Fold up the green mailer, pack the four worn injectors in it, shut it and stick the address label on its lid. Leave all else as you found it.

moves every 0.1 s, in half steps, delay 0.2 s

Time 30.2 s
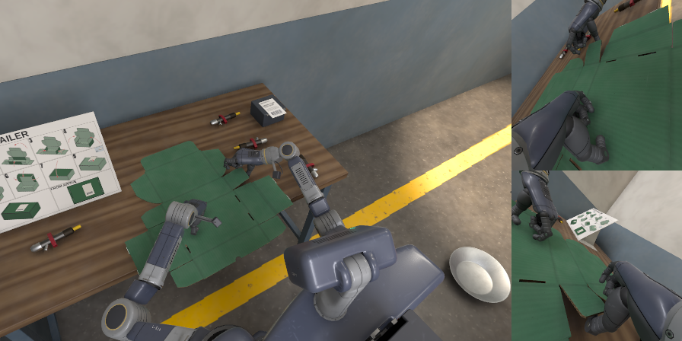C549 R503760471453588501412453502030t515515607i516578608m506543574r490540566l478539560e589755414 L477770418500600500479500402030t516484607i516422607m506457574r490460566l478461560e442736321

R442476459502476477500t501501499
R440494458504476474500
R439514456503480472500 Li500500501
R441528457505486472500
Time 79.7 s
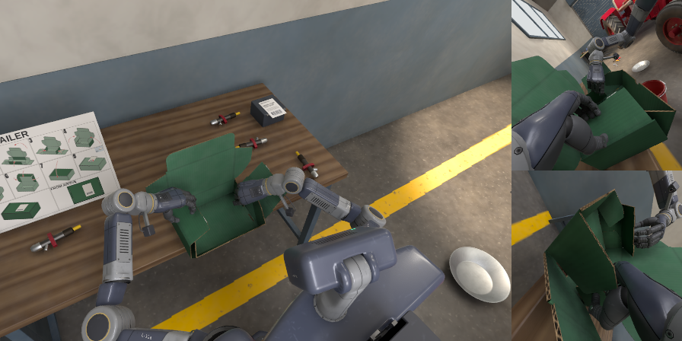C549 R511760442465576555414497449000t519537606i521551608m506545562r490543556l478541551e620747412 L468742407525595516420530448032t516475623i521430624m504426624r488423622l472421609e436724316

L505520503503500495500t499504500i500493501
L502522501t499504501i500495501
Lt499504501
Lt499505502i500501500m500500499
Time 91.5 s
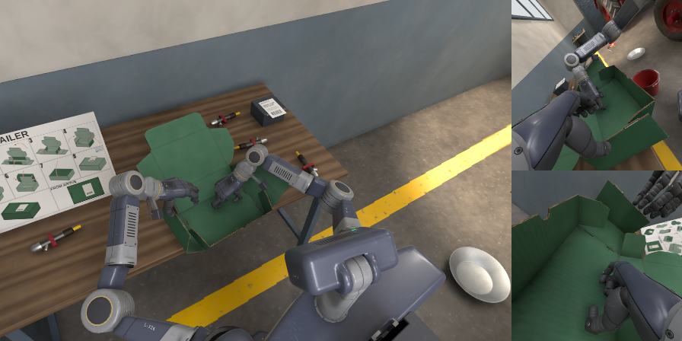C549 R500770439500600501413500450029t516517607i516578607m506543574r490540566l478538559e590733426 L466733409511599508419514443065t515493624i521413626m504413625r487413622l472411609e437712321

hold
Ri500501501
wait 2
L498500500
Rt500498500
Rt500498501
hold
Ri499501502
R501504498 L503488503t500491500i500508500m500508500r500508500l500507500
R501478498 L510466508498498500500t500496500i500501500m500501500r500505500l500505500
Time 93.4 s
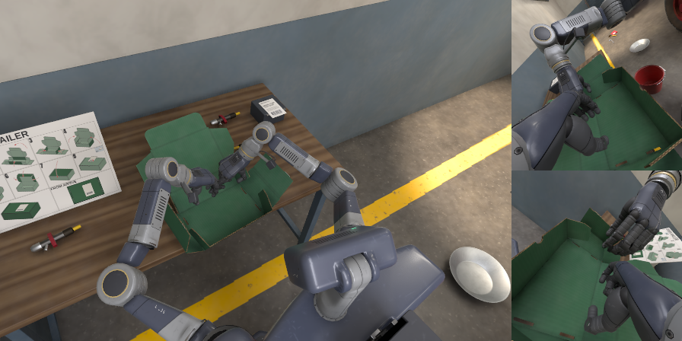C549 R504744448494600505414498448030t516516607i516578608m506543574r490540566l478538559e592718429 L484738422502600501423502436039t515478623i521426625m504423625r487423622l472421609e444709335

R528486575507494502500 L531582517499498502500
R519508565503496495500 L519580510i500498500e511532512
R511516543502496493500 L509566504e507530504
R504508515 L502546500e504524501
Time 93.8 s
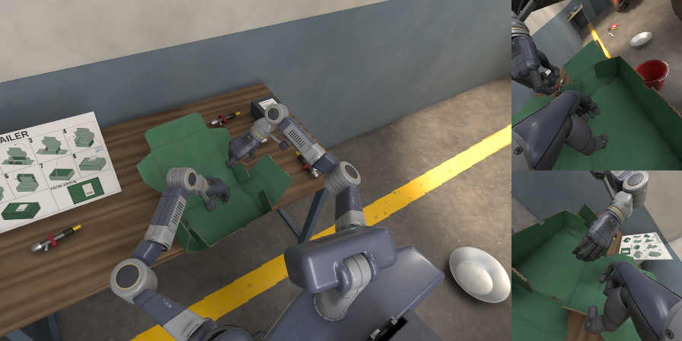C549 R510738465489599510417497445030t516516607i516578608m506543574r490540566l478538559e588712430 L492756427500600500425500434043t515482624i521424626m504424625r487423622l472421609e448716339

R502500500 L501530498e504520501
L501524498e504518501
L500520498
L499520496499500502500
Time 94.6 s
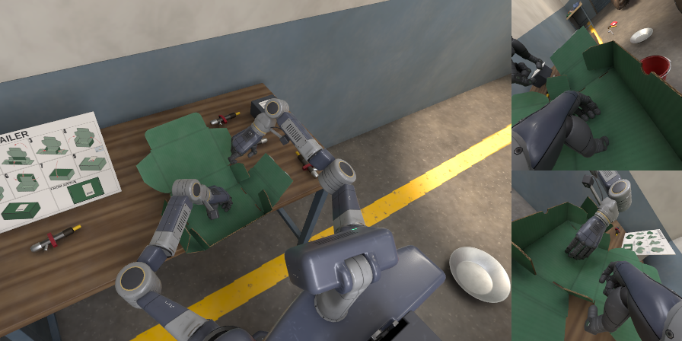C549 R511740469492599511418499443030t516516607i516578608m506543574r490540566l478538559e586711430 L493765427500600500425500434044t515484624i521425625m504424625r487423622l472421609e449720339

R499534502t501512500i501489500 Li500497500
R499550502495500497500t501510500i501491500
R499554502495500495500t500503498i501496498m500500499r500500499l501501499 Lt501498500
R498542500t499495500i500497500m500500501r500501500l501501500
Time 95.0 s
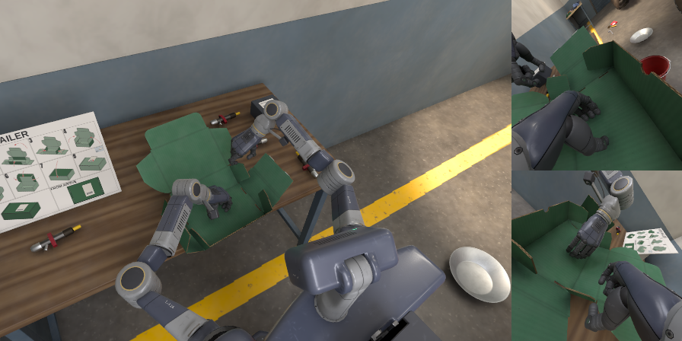C549 R511745469492599510418499443017t517524607i517570608m506543574r490540566l478538559e585714430 L493765427500600500425500434044t515483624i521425625m504424625r487423622l472421609e449720339

Rt500498500r500501500
R500502500t500501501i500498501m500500501r500500501l500500501 Li500497501
Rt501504500
Rt500503499i500497499m500500499r500499500
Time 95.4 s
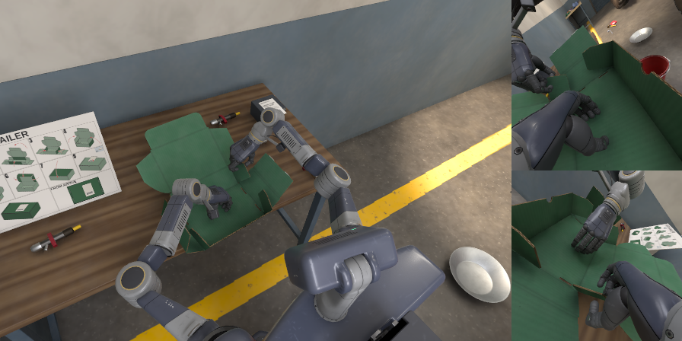C549 R511752469494600508418500443016t517524607i517566608m506543575r490541566l479539559e584716429 L493765427500600500425500434044t515483624i521424625m504424625r487423622l472421609e449720339

Rt501509497i502491496m500500497r500500497l500500498
Rt500501499i500498499m500500499r500500499l501500500 Li500496501
R501498498t500500501i499503501m500500501l500500501
Rr500500501l500500501
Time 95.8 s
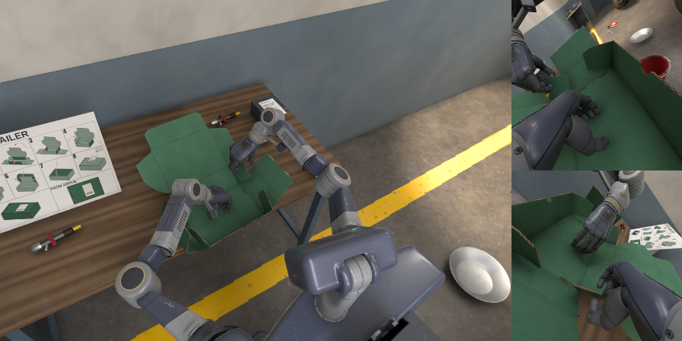C549 R511752469494600508418500443007t517530605i518561606m506543573r490540565l479539559e584716429 L493765427500600500425500434044t515483624i521424625m504424625r487423622l472421609e449720339

Rr500500501
R500500500i500501500
hold
Rt500504500i500496500
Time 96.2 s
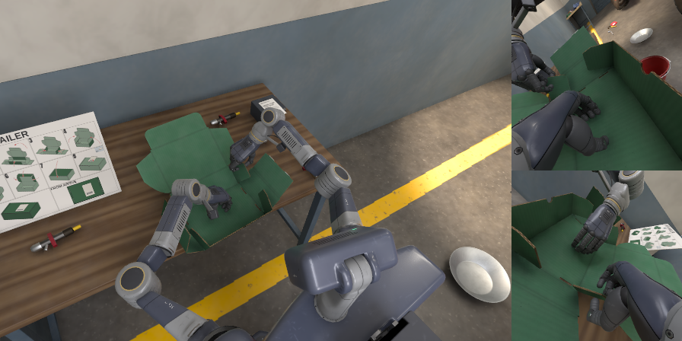C549 R511752469494600508418500443011t517528607i517566608m506543574r490540566l479539560e584716429 L493765427500600500425500434044t515483624i521424626m504423625r487423622l472421609e449720339

Rt500505500i500495500 Lt501498500i500495500
hold
Ri501495500
Ri501495500 Lt501498501
Rt500501500i500495500
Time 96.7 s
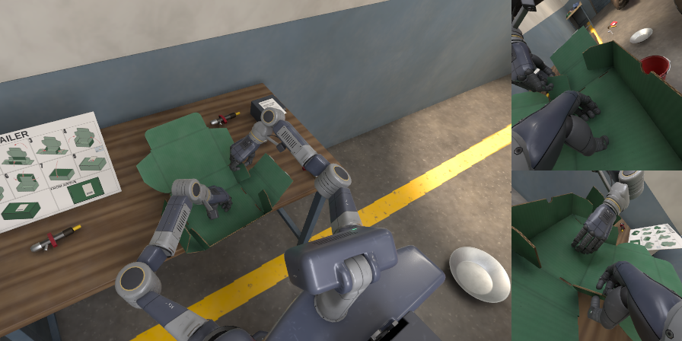C549 R511752469494600508418500443004t517533607i518561608m506543574r490540566l479539560e584716429 L493765427500600500425500434044t515483624i521424625m504423625r487423622l472421609e449720339

Rt500502500i500495500
Rt500503500i500495500
Rt501503500i501495500 Li500497501
Rt500503500
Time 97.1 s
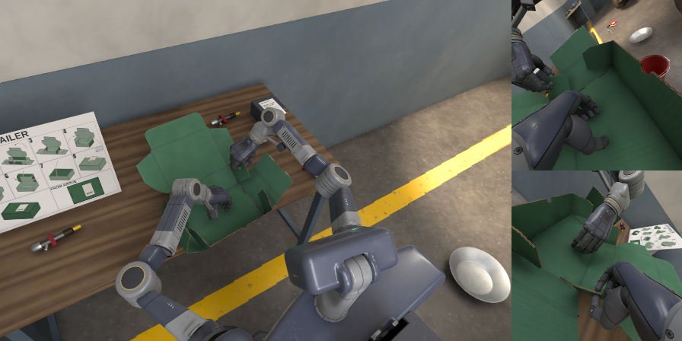C549 R511752469494600508418500443000t517535607i519555608m506543574r490540566l479539560e584716429 L493765427499600500425499434044t515482625i521423625m504423625r487423622l472421609e449720339

Rt500500499i500498499
Rt501503497i501496497m500500498r500500498l500500499
Rt501506495i501493495m500500497r500500497l501500497 Lt501499499
Rt501507495m500500497
R501500498t501508496i502492495m500500497r500500497l501501497 Li500497500
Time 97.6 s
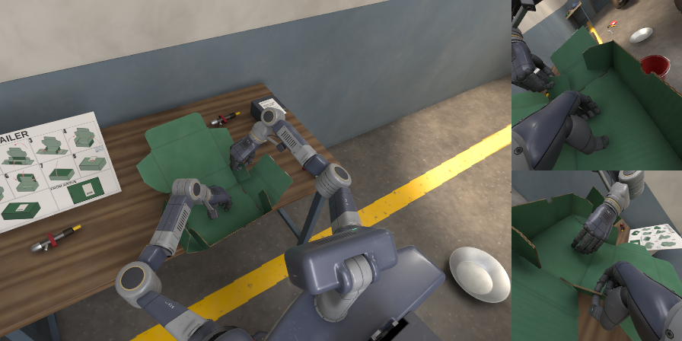C549 R511752469494600508418500443000t517536606i519553608m506543573r490540565l478539559e584716429 L493765427500600500425500434044t515482625i521423626m504423625r487423622l472421609e449720339

R505502486505502503500m500500497r500500497l501500497
R510506475510502508500i501492496m500500497 Lt501498500
R514508467516500512500m500500497r500500497l500500498
R514510465523498517500e575542487
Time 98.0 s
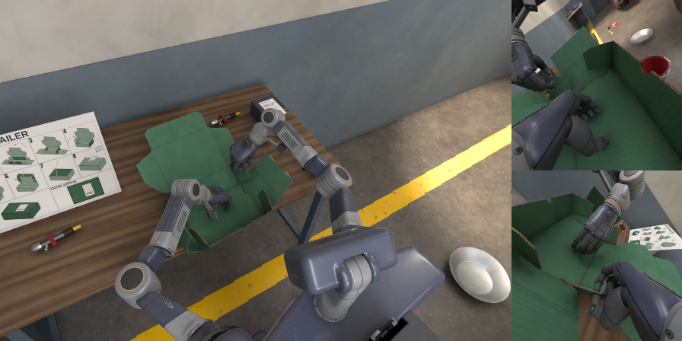C549 R511752467493599511417500444000t518537606i523552607m506543569r490540561l479540555e590720429 L493765427500600501425501434045t515483624i521423625m504423625r487423622l472421609e449720339

R512512468525500518500m500500497r500501497l500500498 Li500498501
R512516468525500518500 Lt501498501
R510520468525500518500m500500497r500501498l500501498
R511522470523500519500
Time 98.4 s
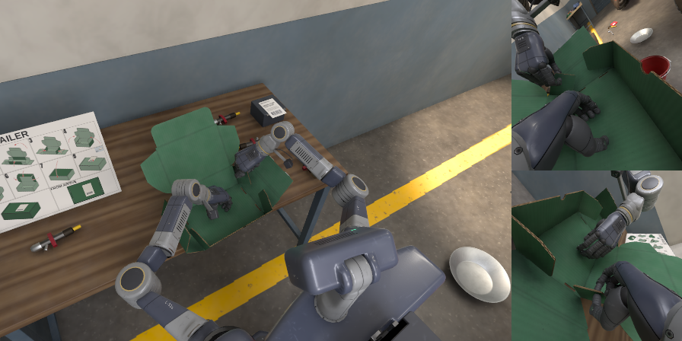C549 R513753461480594527417499444000t517537605i520552607m506543566r490540558l479540553e606730425 L493765427500600501425501434045t515483624i521423625m504424625r487423622l472421609e449720339

R508520475520500515500
R506518482518500512500t502506498m500501499r499501499l500501499
R503512489e519516485 Li500498500
hold
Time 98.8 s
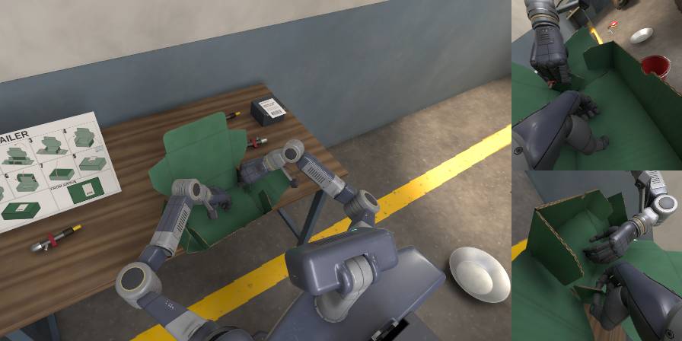C549 R515755455468584543418498443000t517538605i520552608m506543564r490541557l478541552e615740418 L493765427500600500425500434044t515483625i521424626m504423625r487423622l472421609e449720339

Rt501506498m500501499r500502499
hold
L499516496t501498500
L499492496
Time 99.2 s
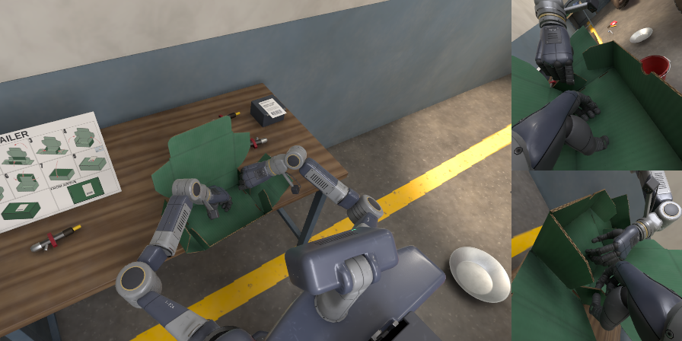C549 R515756454467583545418498443000t518538605i520552608m506545563r490543556l478541551e616740418 L493765427500600500425500434044t515483625i521423625m504423625r487423622l472421609e449720339

L499460496
L501422498t500500499i500501500e497458503
L501400496t499501500e500444508
L497396495501500498500i500502500e499448502
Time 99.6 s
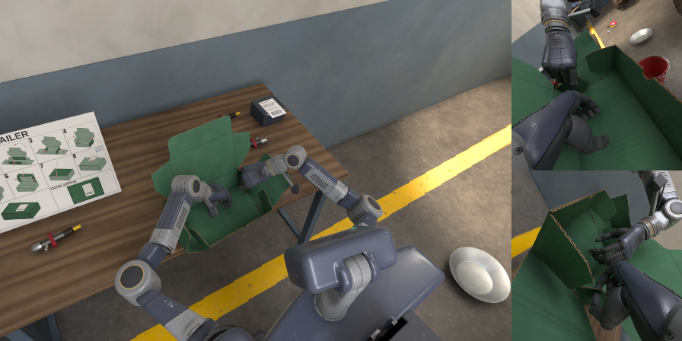C549 R515756455467583545418498443000t518538605i520552608m506545562r490543556l478541551e617740418 L493757427500600500425500434043t516481625i521422626m504423625r487423622l472421609e448715339

L489400490
L468412473505500495500t500501500
L450424457508500490500
L434442445511502487500e457498439
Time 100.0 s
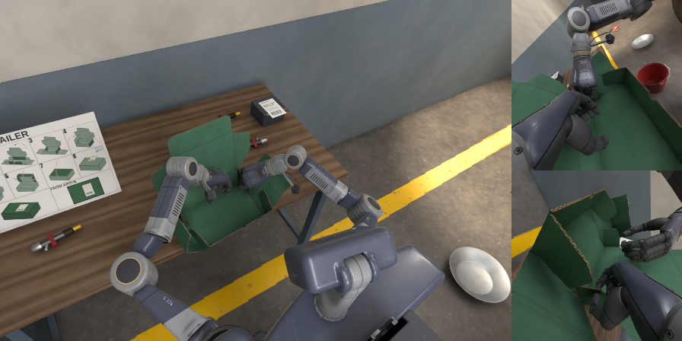C549 R516756455467583545418498443000t518538605i520552608m506545562r490543556l478541551e616740418 L490735425502600502425503434044t515482625i521424626m504423625r487423622l472421609e446706337

Re498502500 L426458438512502484500
L424470437514502484500
L424478439516502481500e469540427
L425490443517502477500e476544432
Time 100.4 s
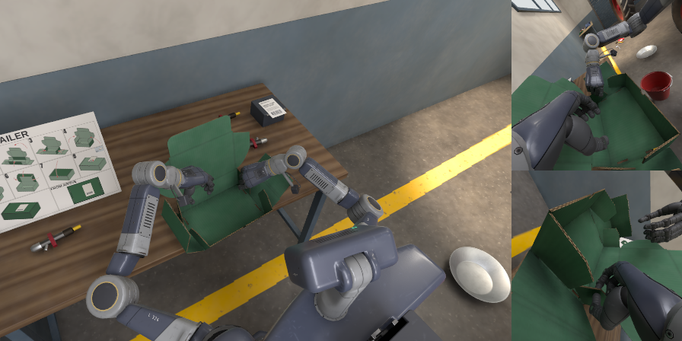C549 R515756454467583545418498443000t518538605i520552608m506545562r490543556l478541551e617740418 L475725412513598512425518436044t515483625i521424626m504423625r487423622l472421609e437709322

L428506446518502475500e486562438
L434516453522502474500e495568448
L442522459522504474500e504568458
L445526463522504472500e510566466
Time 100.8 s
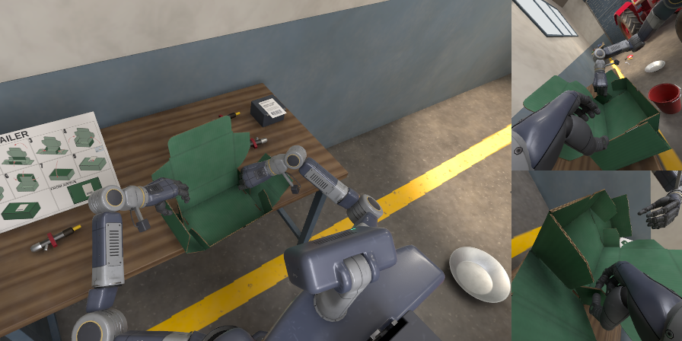C549 R515756455467583545418498443000t518538605i520552608m506545562r490543556l478541551e616740418 L459725401531591526430541441044t515483625i521424626m504423625r487423622l472421609e434722307

L447528464522502472500
L460534473522502474500
L478540485520504474500
Rt502505498i501493495 L496552501520506472500
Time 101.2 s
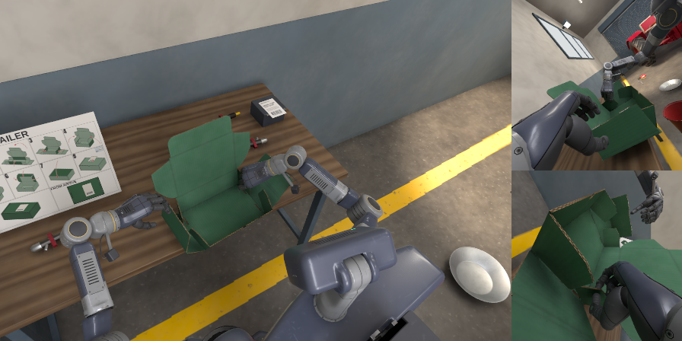C549 R515756454467583545418498443000t518538605i520552608m506545562r490543556l478541551e617740418 L449730394550576541440564452044t515483625i521424626m504423625r487423622l472421609e437737301

L512560513520504472500
L519556516517504477500e531546517
L518546514514504482500e523530517
L510526508508502490500
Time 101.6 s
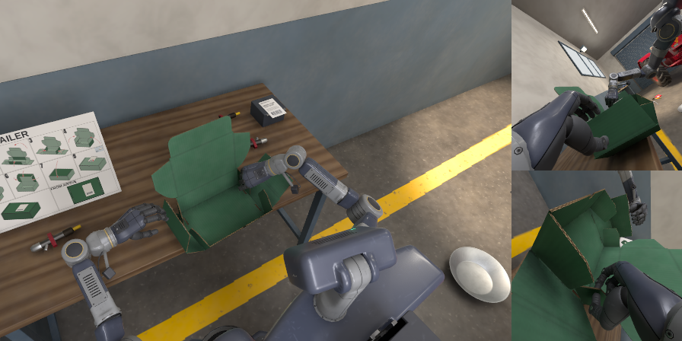C549 R515756455467583545418498443000t519537605i521551607m506545562r490543556l478541551e616740418 L450742396565558549454582465044t515483625i521424626m504423625r487423622l472421609e444749303

hold
hold
hold
hold
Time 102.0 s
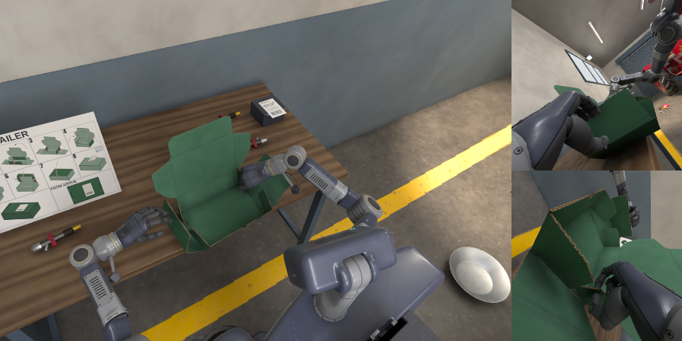C549 R515756455467583545418498443000t519537605i521551607m506545562r490543556l478541551e617740418 L451745398568553550457585468044t515483625i521424626m504423625r487423622l472421609e445751305

hold
L501498498
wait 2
L519500511
L535502524499500502500
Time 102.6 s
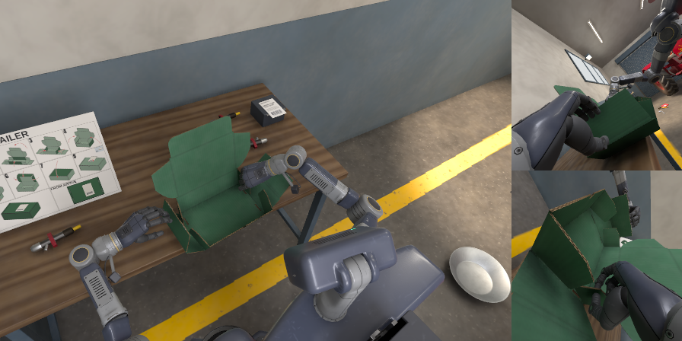C549 R515756455467583545418498443000t519537605i521551607m506545562r490543556l478541551e616740418 L451745397568553550457585468044t515483625i521424626m504423625r487423622l472421609e445751304

L540498527496500507500
L537492523493500512500
L535486524486500518500
L535482524482500525500e478460510
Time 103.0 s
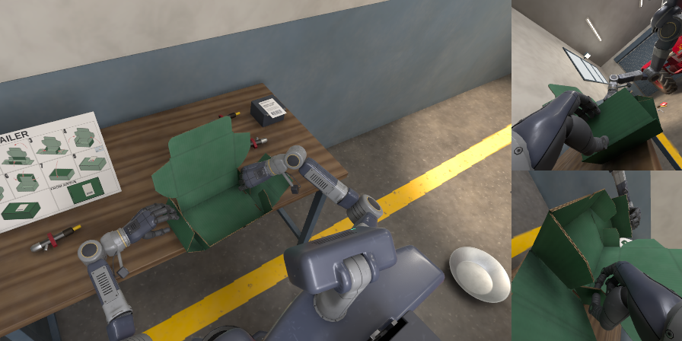C549 R515756455467583545418498443000t519537605i521551607m506545562r490543556l478541551e616740418 L458745402566557549454582466044t515483625i521424626m504423625r487423622l472421609e446752307

R503506497502498501500 L535484522479500530500e474450511
R504510493507498504500 L532488521479498530500e478452518
R504512491507500504500 L530490519482500525500e483454521
R504510493505500505500t501505499i500492495 L525492516487500520500i500499499
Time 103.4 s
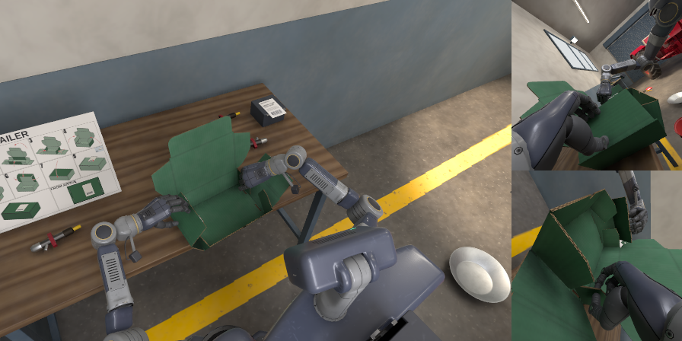C549 R516757454466582546418498443000t519537605i521551607m506545562r490543556l478541551e618742416 L465743407553575539439566455044t515483625i521424626m504423625r487423622l472421609e441742309

R503508495 L515496509493500512500
R501504498502500500500
hold
L500500498i500500501
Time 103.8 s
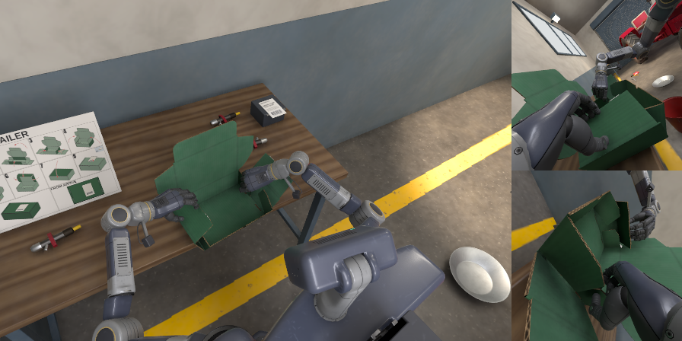C549 R516758453463579549418497443000t518537606i519551607m506545562r490543556l478541551e619744414 L469742410543585532432553450044t515483625i521424625m504424625r487423622l472421609e439736312

hold
L502500501498500500500
L512500507494498508500i500501500
R502504500 L522500515489498515500
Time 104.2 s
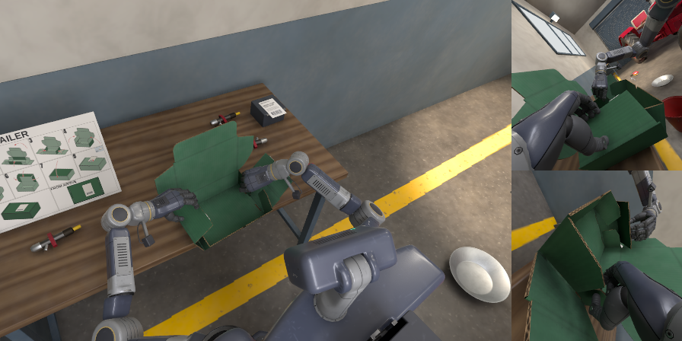C549 R516758453464579549418498443000t518537606i519551607m506545562r490543556l478541551e619744414 L469742410543584532432554450045t515483624i521423626m504423625r487423622l472421609e439736312

R504506499502500501500 L530500521487500520500
R503508497505500503500 L535502524485500520500
L527506518488500516500t500499500
L518512512494500510500
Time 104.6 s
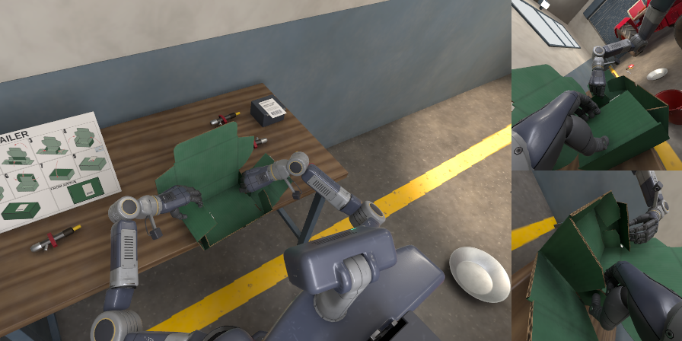C549 R516758453463578550418498443000t518537606i519551607m506545562r490543556l478541551e620745413 L473742414532592524427540445045t515484624i521424625m504423625r487423622l472421609e439729319

L510516506
L504520501500500500500e500502500
Le501508498
hold
